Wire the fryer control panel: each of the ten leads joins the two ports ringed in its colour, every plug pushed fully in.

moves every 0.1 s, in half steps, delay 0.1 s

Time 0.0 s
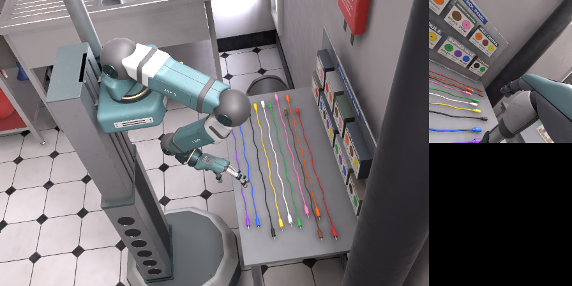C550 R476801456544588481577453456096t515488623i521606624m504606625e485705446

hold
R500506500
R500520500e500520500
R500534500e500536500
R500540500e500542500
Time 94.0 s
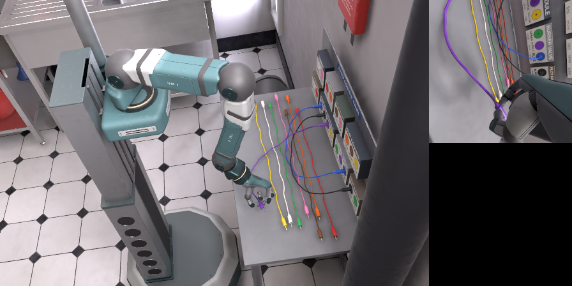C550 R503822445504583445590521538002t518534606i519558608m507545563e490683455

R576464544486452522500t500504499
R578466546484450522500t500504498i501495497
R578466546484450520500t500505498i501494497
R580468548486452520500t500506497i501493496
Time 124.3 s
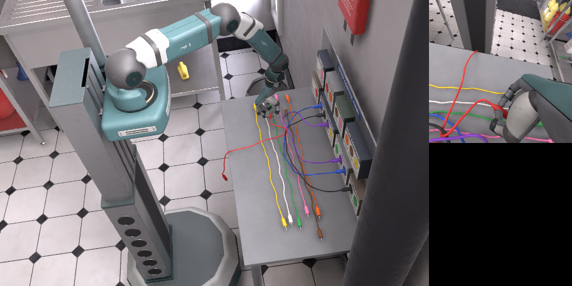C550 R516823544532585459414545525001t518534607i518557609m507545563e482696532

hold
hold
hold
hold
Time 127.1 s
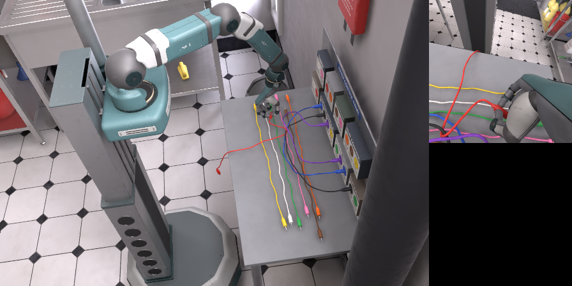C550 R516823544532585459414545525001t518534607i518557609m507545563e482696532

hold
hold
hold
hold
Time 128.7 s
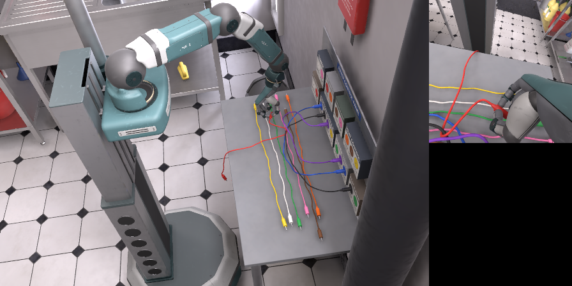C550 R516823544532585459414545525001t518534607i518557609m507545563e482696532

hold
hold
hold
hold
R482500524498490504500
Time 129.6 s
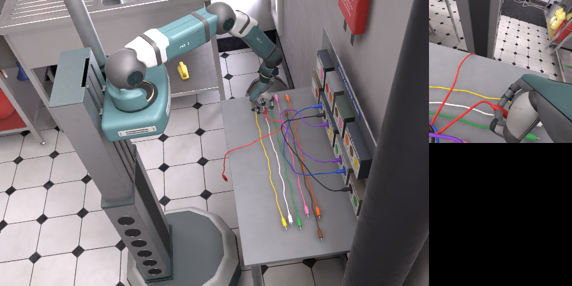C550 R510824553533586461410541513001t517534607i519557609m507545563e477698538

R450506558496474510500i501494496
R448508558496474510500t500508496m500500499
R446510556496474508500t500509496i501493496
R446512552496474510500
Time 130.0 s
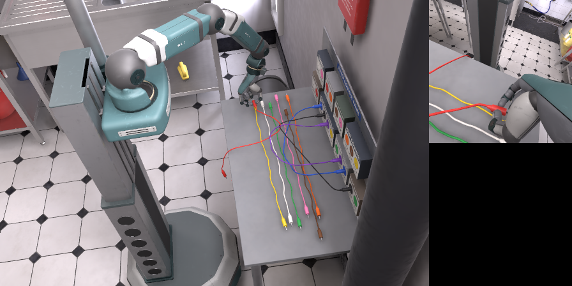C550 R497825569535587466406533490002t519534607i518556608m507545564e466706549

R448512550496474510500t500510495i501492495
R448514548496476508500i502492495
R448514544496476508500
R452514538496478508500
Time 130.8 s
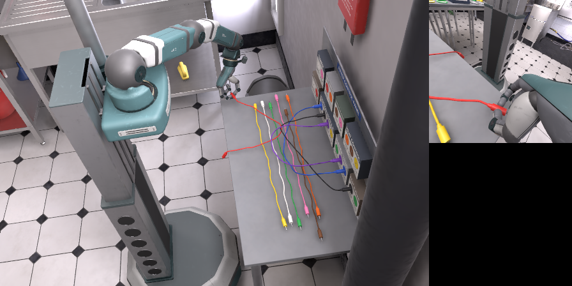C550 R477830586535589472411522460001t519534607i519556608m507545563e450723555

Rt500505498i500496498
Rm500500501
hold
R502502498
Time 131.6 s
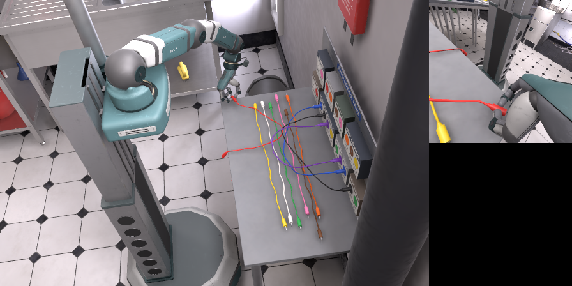C550 R479834583534591476412522457002t519534607i519557609m507545564e452721554

R506530486504496502500
R504524492t499504498i500497498
R502514496t500501500i500499500
R500506498500500500500t500499500i500501500
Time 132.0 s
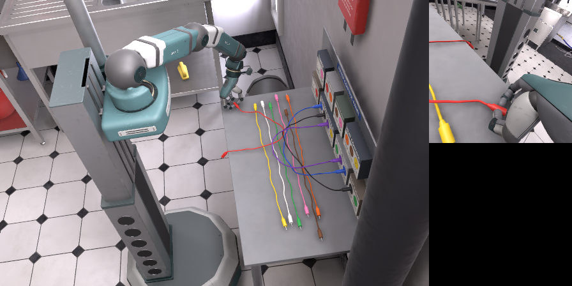C550 R480840580532593481413521455002t519534607i519557608m507545564e453724552

Rt500496501i500503500
Rt500495501i499506500
Rt500494501i499509500m500499505
Rt499499499i498509500m500500506
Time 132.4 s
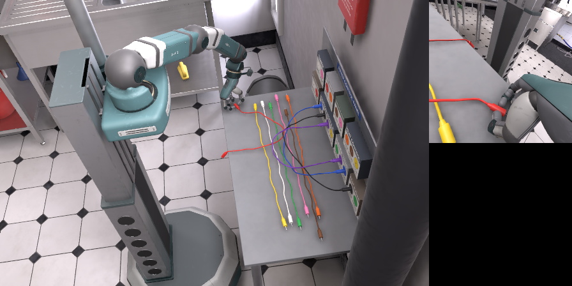C550 R480841580532593481413521455006t519531608i519558608m507545564e453726552

Ri499507500m500500506
Ri499505501m499499505
Rm499499504
hold
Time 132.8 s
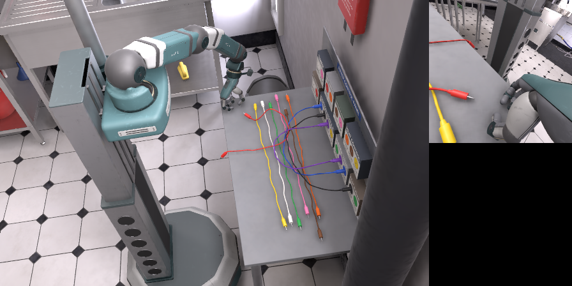C550 R480841580532593481413521455010t518529607i518565607m507544571e453726552

Rm500500502
Ri499502502
R496498500t500501499i500502501
R498480500500504496500t500503499i500498500m500500499
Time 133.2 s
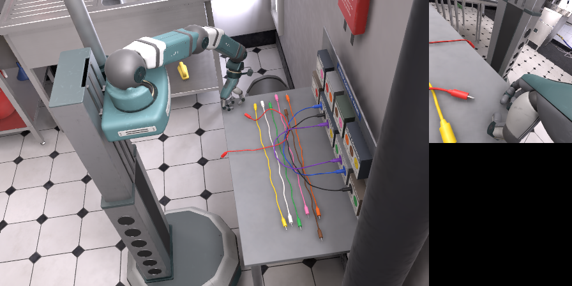C550 R480841580532593481413521455010t518529607i518566607m506543574e453726552

R498460502502510492500t500506498i501495498m500500497
R498462500504524482500t500507497i501493497
R500478498504538474500t500497501i500500501m500500501
R502488498506544472500
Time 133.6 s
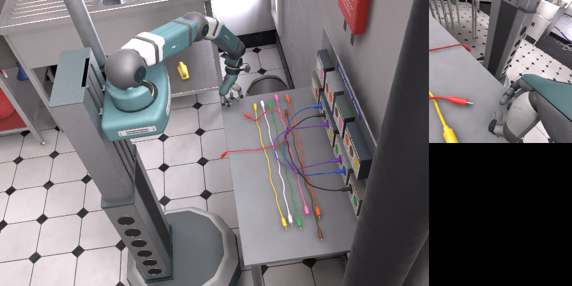C550 R480834580537591479411528463003t518535605i518562606m506543572e455713555

R504490498508546474500
R504490496508548476500
R504492496508548476500
R506492494510548478500
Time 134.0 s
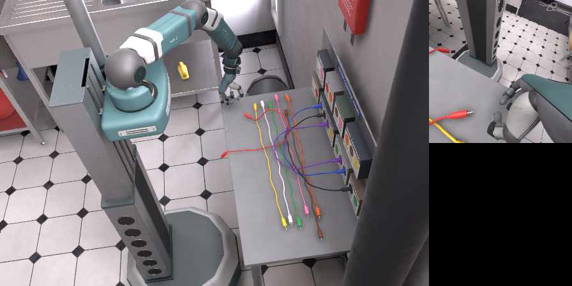C550 R481832579545583469412547497009t518530607i518564608m506543574e456704556

R506492494510550480500
R506494494512550482500
R506494492512550482500
R506494490514550484500
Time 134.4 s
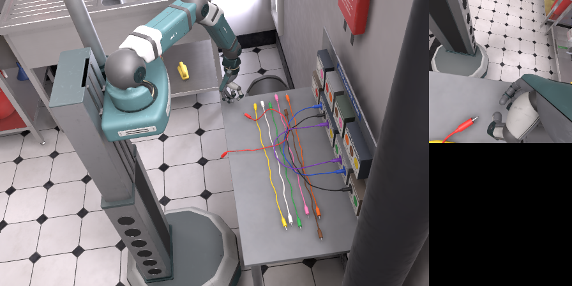C550 R482830577544579458426559532009t518529607i518564608m506543574e458696556

R506496492514550486500
R506496492514550488500
R506496490516550488500
R506496488516550490500
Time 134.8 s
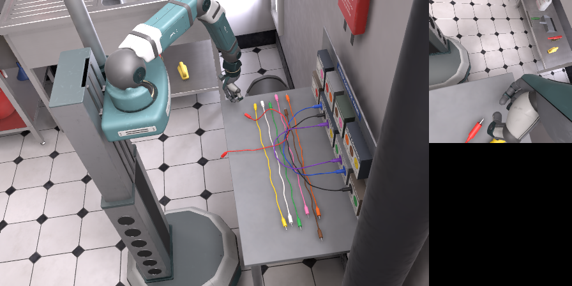C550 R483829575535579450451561562009t518529607i518564608m506543574e460691554

R506498488516550492500
R508498488518550492500
R508500488520550492500
R506500486520550494500
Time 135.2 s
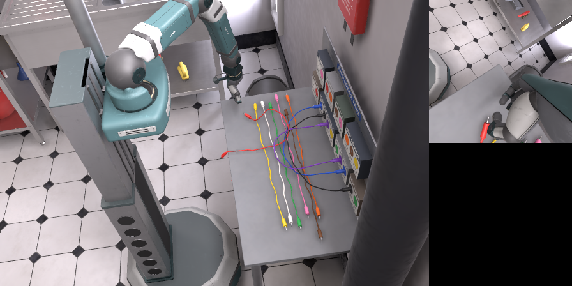C550 R484829573522584450483554583009t518529607i518564608m506543574e462686552

R508500486520550496500
R508500486520548496500
R508502484522548498500
R508502484524550498500
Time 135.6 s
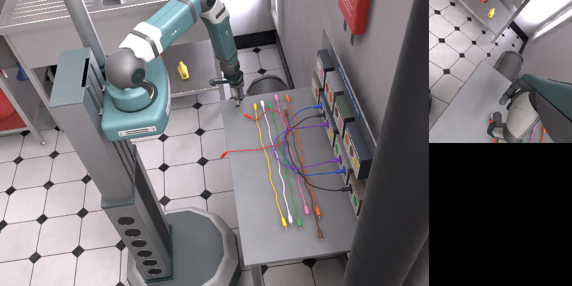C550 R485829570507590458519540590009t518529607i518564608m506543574e465684549

R508504482524548498500
R508504482524548500500
R508504482526548500500
R510506480526546500500
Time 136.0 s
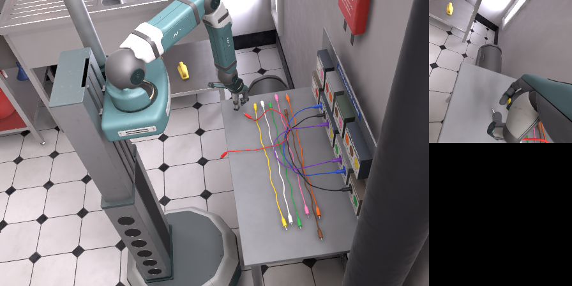C550 R486830567495597475552524582009t518529607i518564608m506543574e469685546

R510506480528546502500
R510506480528546502500
R508508478530544502500
R508506482526536502500
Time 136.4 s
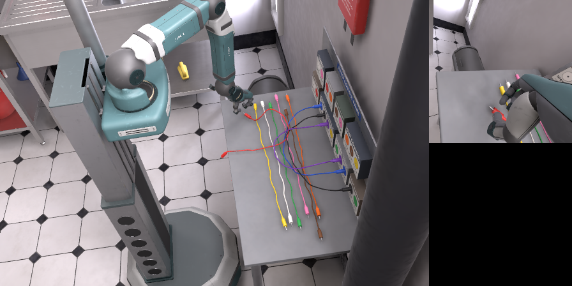C550 R487831564489599498577510562009t518529607i518564608m506543574e472688543

R504504490514520502500
hold
hold
hold
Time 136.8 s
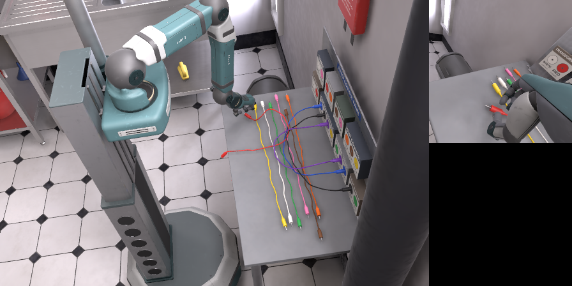C550 R488832563488599512587504549009t518529607i518564608m506543574e474692542

R506504498504506500500
R512506498510514500500
R516510498514520502500
R518514498516522502500
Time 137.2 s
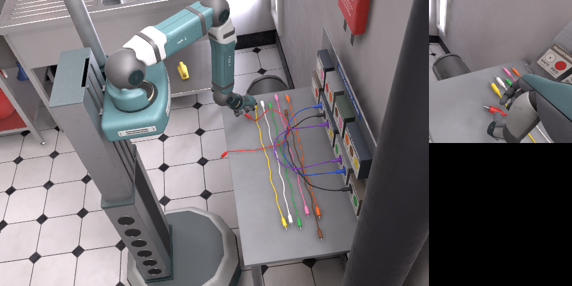C550 R490833563489598518590502543009t518529607i518564608m506543574e475694540

R516520498514518502500
R510524498510512500500
R504522498506506500500
R502520498
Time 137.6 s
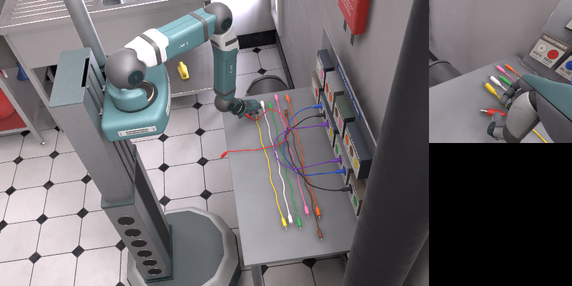C550 R493837563490596528594500533009t518529607i518564608m506543574e476700539

R502520498
R500518498
R500510498
hold
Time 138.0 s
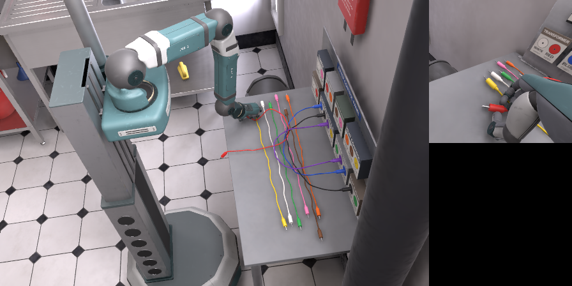C550 R493841563491595529595500532009t518529607i518564608m506543574e476704539

Rt500505500i501495500
R500502500i500495500
Ri500495500
Ri500495500
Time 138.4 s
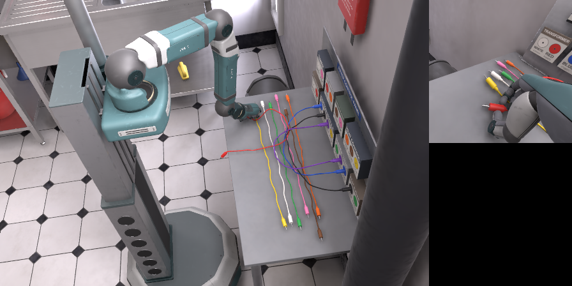C550 R493841563491595529595499532005t518533606i518561608m506543574e476704539

Rt499499499i500498499
Rt500503498i501495497m500500498
Rt501507496i502492495m500500497
Ri502492496m500500497
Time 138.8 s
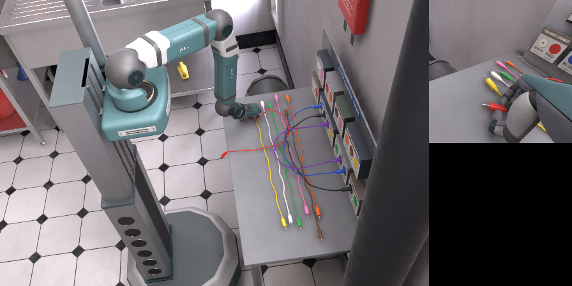C550 R493842563491595529595499532003t518533606i518559608m506543573e476705539

Ri501493497m500500497
Rt500506497m500500497
Rm500500497
Rt500507497i501493497m500500497
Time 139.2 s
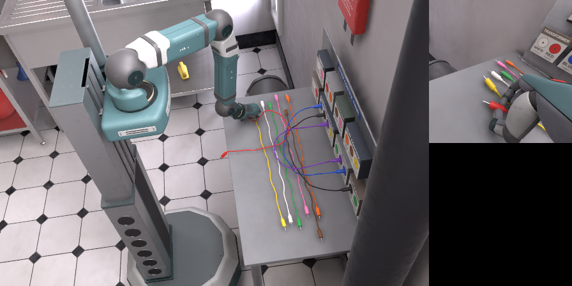C550 R493842563491595529595499532001t518534606i519557607m506543569e476705539

Rm500500497
hold
Rm500501497
R502484496500502502500
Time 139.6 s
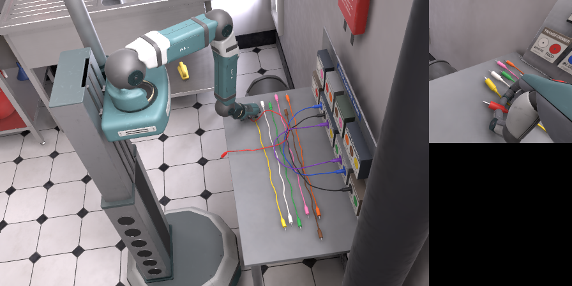C550 R493842563491595529595499532001t518534606i519557607m506543565e476705539

R508456492500506502500
R518430486504516508500i501494498m500501499
R526414478508530516500t500504499i501496499
R532414474510540522500t500505498i501495498
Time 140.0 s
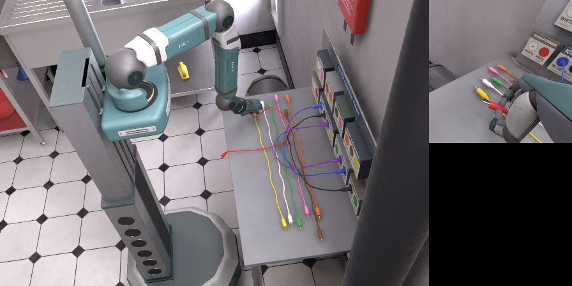C550 R496828560488594533598505520002t518534606i519557608m506545563e479690536

R536420472512544526500i501494497
R538426472512546526500t500507497i501493497
R542430472512548524500t500507496
R544432470512548524500t500507497i501494497
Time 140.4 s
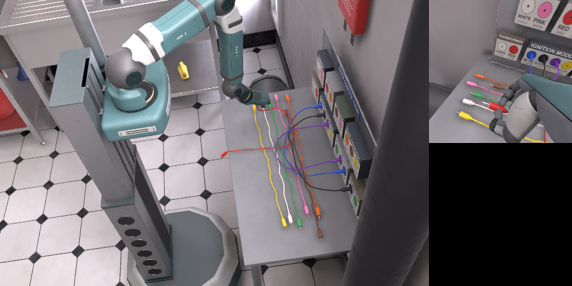C550 R504811554485587547596523487002t518534606i519557608m506545563e480672528

R546432470512548524500i501493496
R550434468512550522500i501494497
R552438468512550522500t501507496i501493496
R554440466510550520500t501507497i501494497
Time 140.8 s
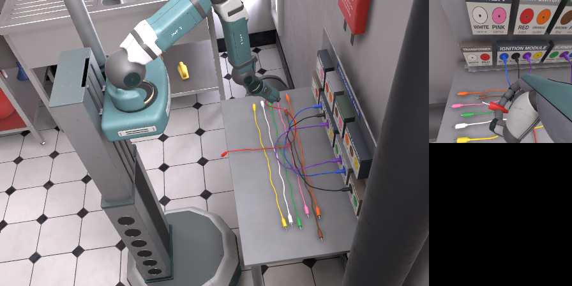C550 R514798549490581558582539460002t518534606i519557608m506545563e480661522

R558440466510550520500t501508496
R562442466510550518500i501493496
R566446464510550518500
R570446462508550518500
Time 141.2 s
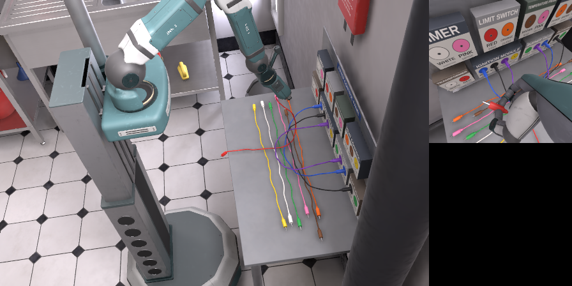C550 R529783541504574567551556435002t518534606i519557607m506545563e477648511

R570446462508552518500
R572456464508550516500
R578472468508546514500
R574498476504536512500
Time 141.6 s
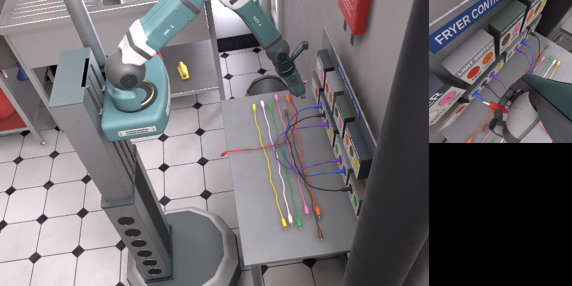C550 R543774535519572567521564426002t518534606i519557607m506545563e477645506

R558524488502520506500
R534530496
R514516498500502500500
Rt500507497i501494498
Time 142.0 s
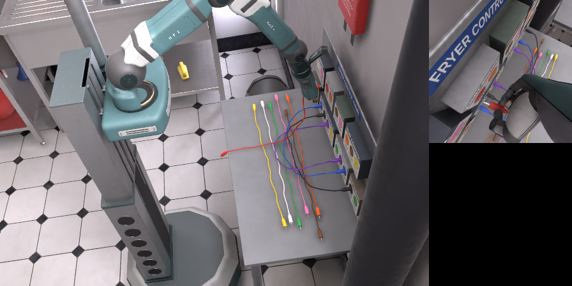C550 R554778533524572565508566425002t518534606i519557607m506545563e482653505

Rt500504498i501496499
R500500500500500498500i501497499
R500500500t500503498m500500501
hold
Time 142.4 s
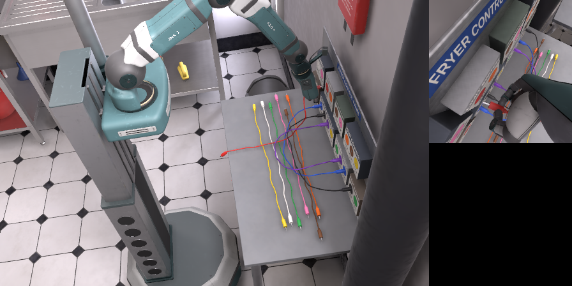C550 R554778532525571565508566425002t518534606i519557608m506545563e483653505

hold
R502500500500504504500
R504502500500508510500
R506502500498514516500
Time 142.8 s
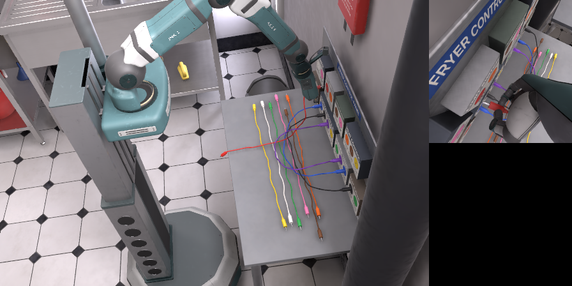C550 R554778532525572565504566425002t518534606i519557608m506545564e483654505

R510502498498520520500
R512500498498518518500
R512500500
R508500502
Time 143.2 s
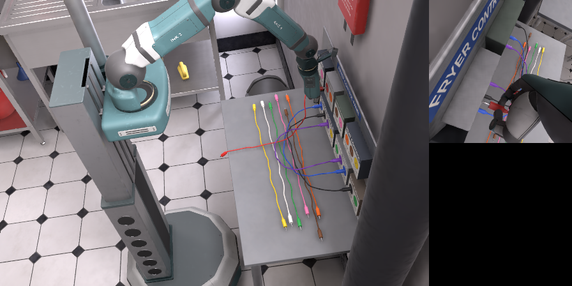C550 R556779532523576561488564425002t518534606i519557608m506545564e485657506

R504498500
hold
hold
hold
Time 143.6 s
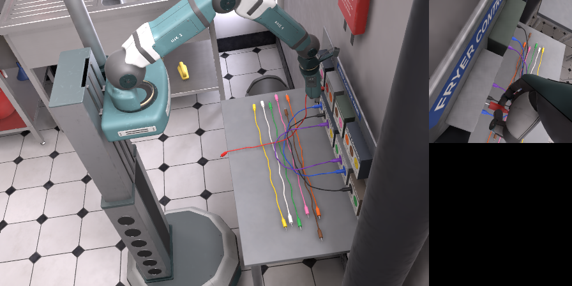C550 R557779532523576561488564424002t518534606i519558608m506545564e485658506

hold
R502498500
R504498500502504496500
R504500500506512486500
R504500500508514484500
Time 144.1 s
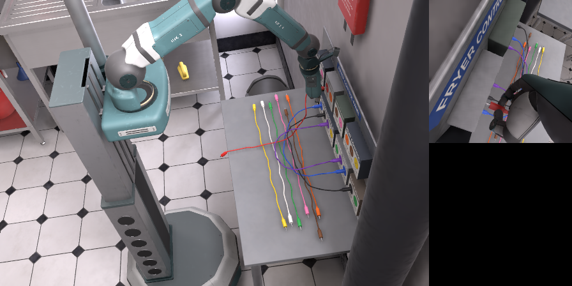C550 R557779532527574561488566426002t517534606i519557608m506545564e484657506

hold
Rt501504499i500495497
R502502498500500500500t502504498i501494496
Rt502505498
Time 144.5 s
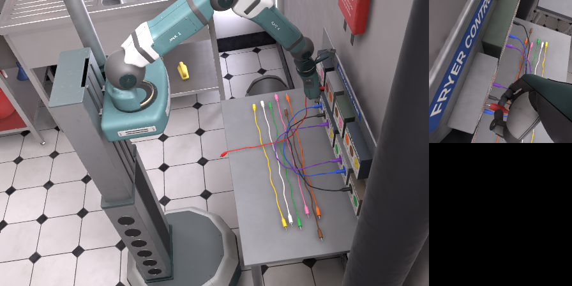C550 R558778532534571562488568428002t517534606i518557608m506545564e484656505

Rt502506497i501493496m500500499
Rt502507497
Ri501493496
R502502500t503514493i503488493m500500501
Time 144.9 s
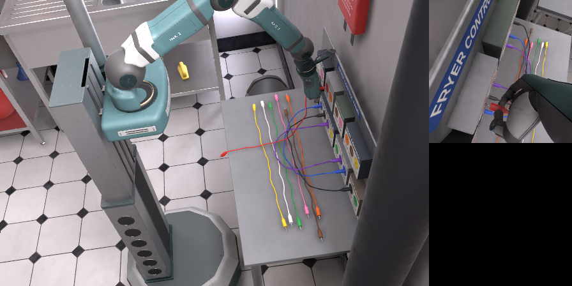C550 R558778532534571562488568428002t517534606i519557607m506545563e484656505

R506500500t504522486i505480486
R512500502t505527482i506477482
R514500502
R516500502t505527481i506476481m500500499
